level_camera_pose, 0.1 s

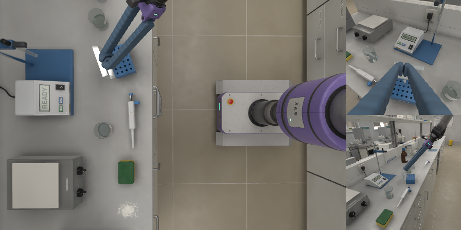R -219 879 196, -59 70 -41, -46 13 88, 0. Camera 1028, 2 100 -1, 100 -2 0
R445720299441570459454513588000

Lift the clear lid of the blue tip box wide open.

R443720298441570459454513588000
